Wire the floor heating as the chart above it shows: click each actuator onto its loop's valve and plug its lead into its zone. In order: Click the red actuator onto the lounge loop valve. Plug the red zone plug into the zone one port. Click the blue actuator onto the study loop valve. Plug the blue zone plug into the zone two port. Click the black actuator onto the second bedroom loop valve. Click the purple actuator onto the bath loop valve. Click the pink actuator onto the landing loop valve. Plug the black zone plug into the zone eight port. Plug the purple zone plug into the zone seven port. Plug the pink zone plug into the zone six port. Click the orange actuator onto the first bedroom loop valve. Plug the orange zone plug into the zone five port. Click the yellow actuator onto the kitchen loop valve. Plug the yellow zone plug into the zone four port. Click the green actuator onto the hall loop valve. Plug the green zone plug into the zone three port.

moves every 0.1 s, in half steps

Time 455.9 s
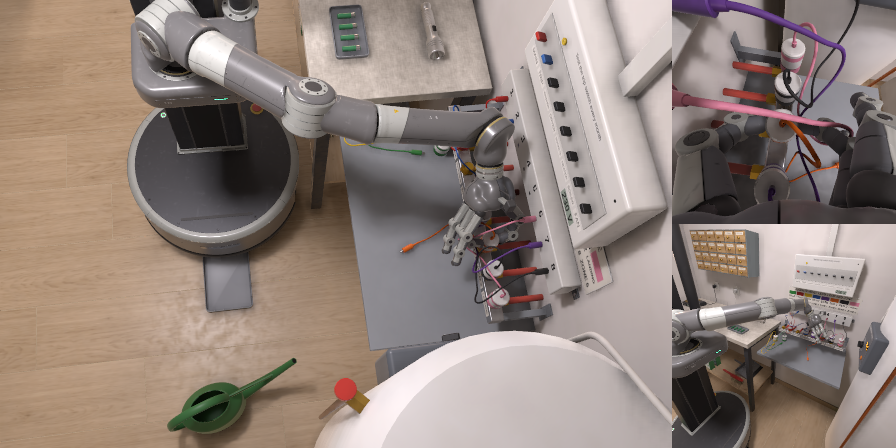C571 R616860356514569430403497477032t500468659i530595677m500524660r470594677e509798409

hold
hold
hold
R497504500
R498510501
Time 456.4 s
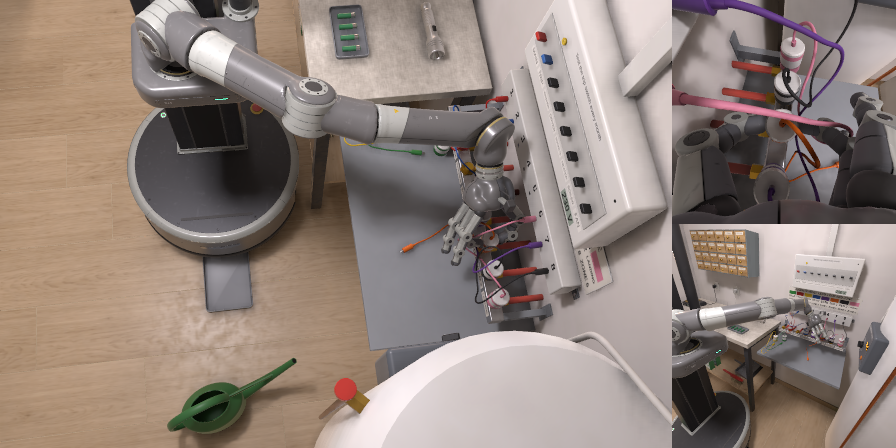C571 R616861356514570430403496477032t500468659i530595677m500524660r470594677e508798408

R497516500
R497520500
R499522498
R497526500
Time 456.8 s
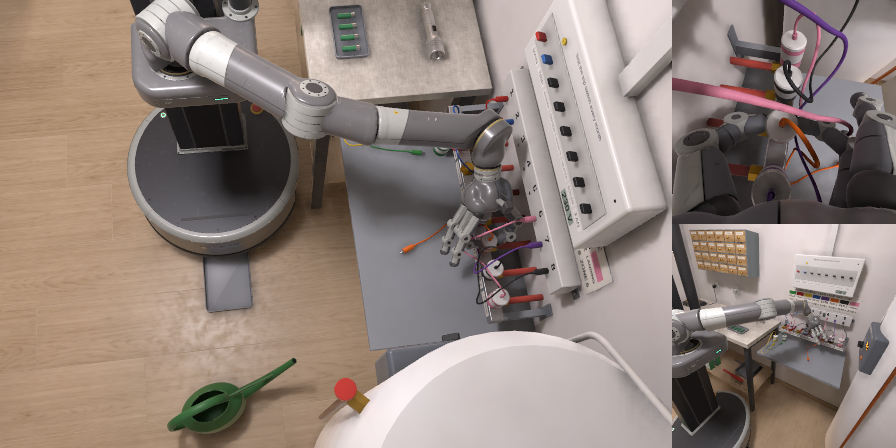C571 R616864356514569429403497477032t500468658i530595677m500524659r470594677e509799408

R497536500
R500542500t500522490m500467482
R500542500m500467482
R498540501
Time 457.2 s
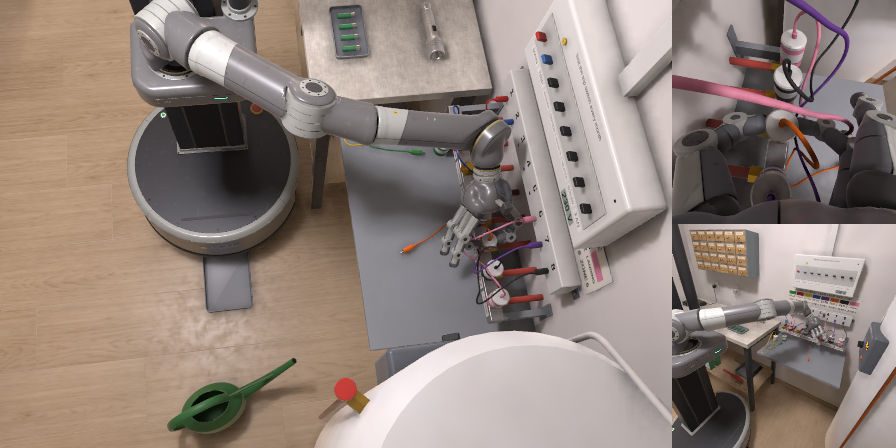C571 R616864356515569429403497478032t500468657i530595677m500523658r470594677e509800409

hold
hold
R498528501
R498516501
R498504501
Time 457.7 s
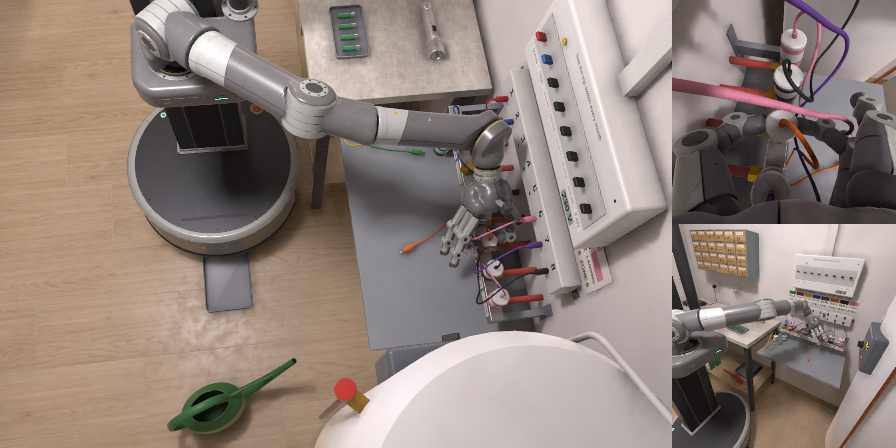C571 R616864356514570430403497477032t500468657i530595677m500523658r470594677e509800408

R497494500
R497494500
R497494500
hold
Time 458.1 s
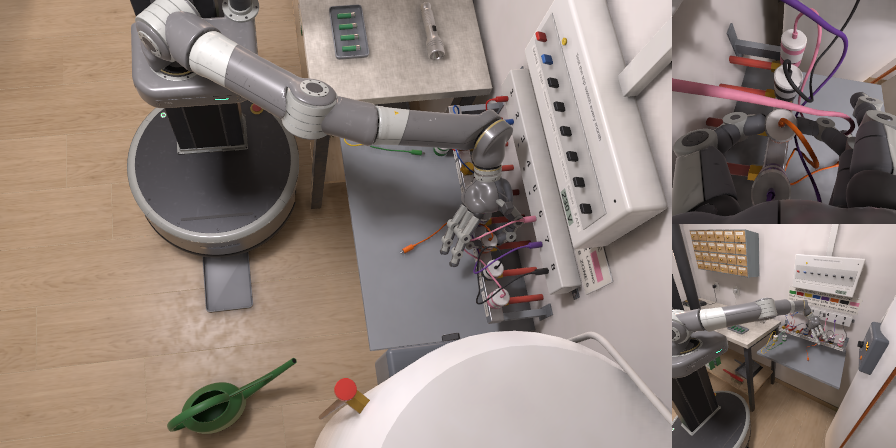C571 R616864356514570430403496477032t500467658i530595677m500523659r470594677e509799408

Rt500521490m500469483
R499496498i500500499m500470484r500501499
R499498498t500515494i500508496m500479490r500508496
R499502498t500503500i500520488m500498500r500519489
Rt500495503i500522486m500512504r500522487
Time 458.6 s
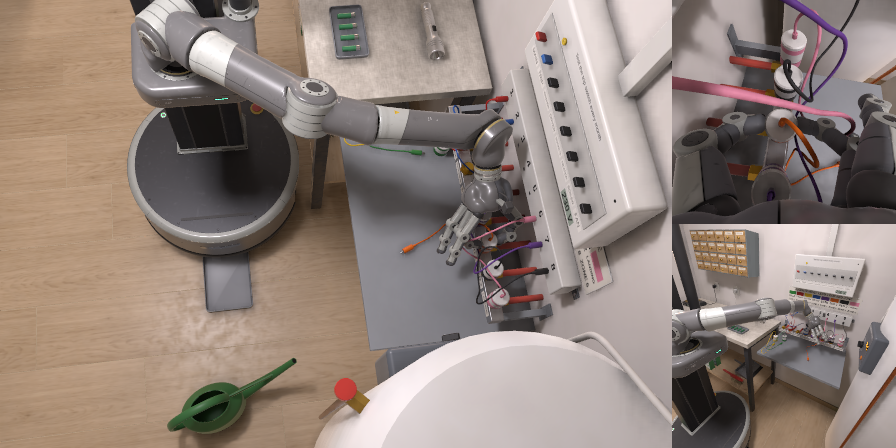C571 R616864357514569429403496477035t500467659i530607670m500524660r470607670e509799409

Rt500494503i500519486m500514504
Rt500494502i500512491m500515503r500513490
Rm500511502r500509493
Rt500498500i500504497m500507501
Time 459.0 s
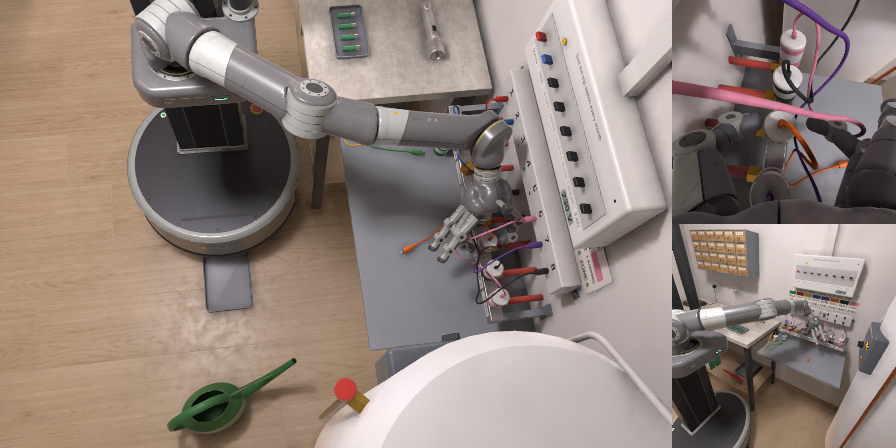C571 R616864356514570429403496477055t500461661i530623658m500539664r470622659e509799408

Rt500499500
Rm500501500
Rt500501500m500499500
Rm500498500
Rm500497500
R500498503
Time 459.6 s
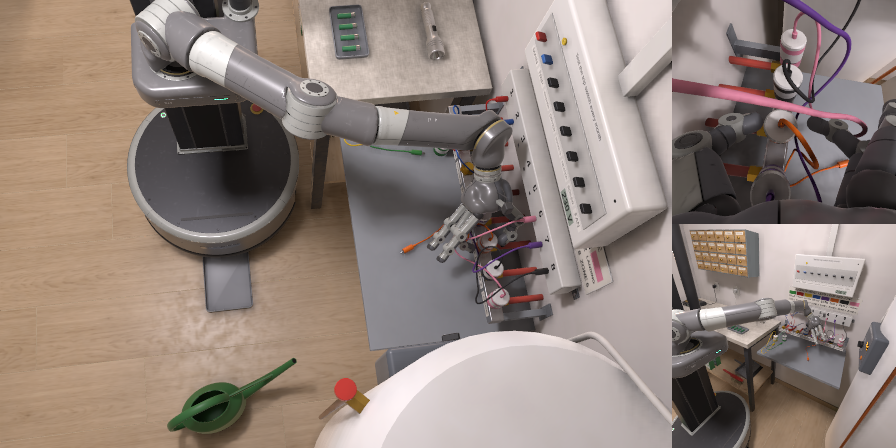C571 R616864356514570430403496477056t500461662i530624657m500540665r470625657e509799408

R496486514m500497499
R493474526
R486462537
R481456543m500499500
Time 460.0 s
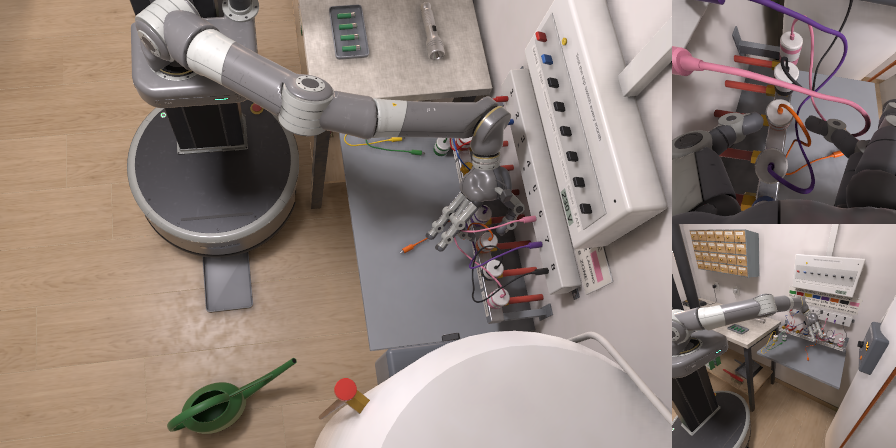C571 R614858363514569429403497477053t500461662i530624657m500538664r470625657e507794408

R476450547500498500500e479456489
R474448551
R472446552501498502500
R466448550
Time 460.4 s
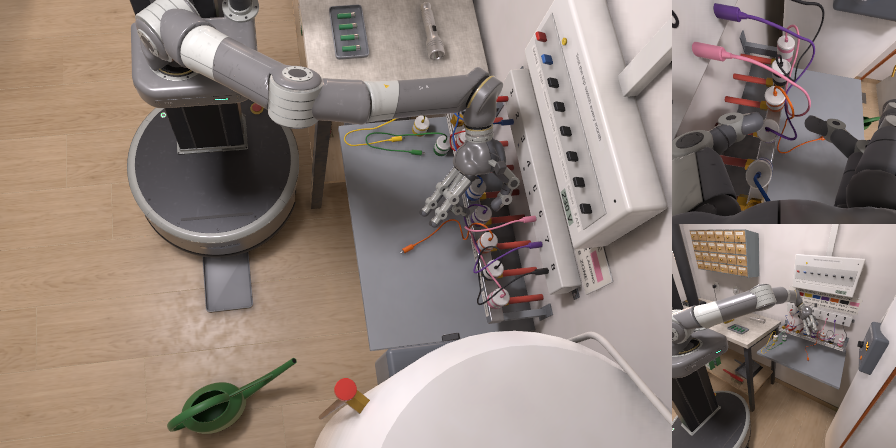C571 R608846374516569430403497475053t500461662i530624657m500537664r470625657e502783406

R439462533507506502500
R413480512511514504500e450450476
R399492498514518504500e444456471
R398502494515522503500e443456476
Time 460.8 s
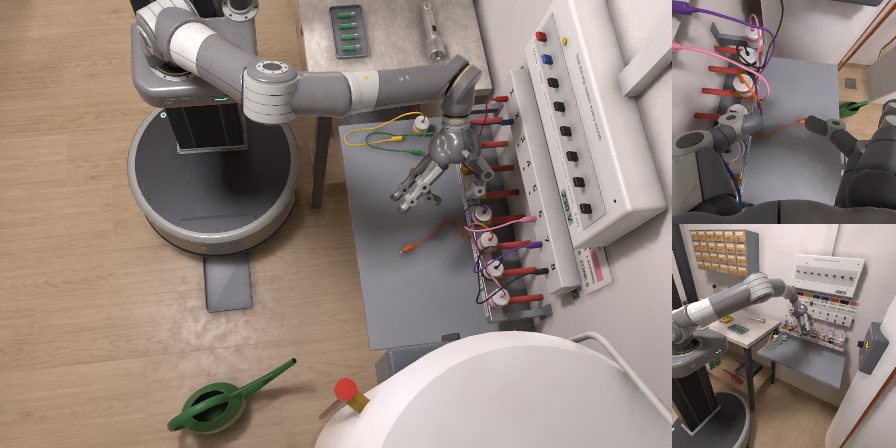C571 R591842377510574433402497483053t500461662i530624657m500537664r470625657e490771401

R410516492517528505500e459472484
R425534493517532505500e481492489
R454554493518534504500e505514493
R475566494518536504500e524532499
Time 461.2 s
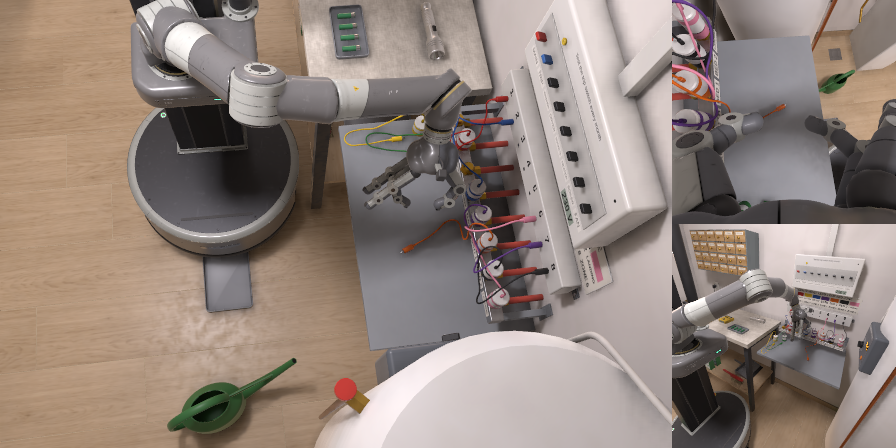C571 R574851376493582444400497508053t500461662i530624657m500537664r470625657e485768398

R491574495517536502500e534544501
R499576496516536500500e536552500
R498574494514536499500
R498574494513534497500
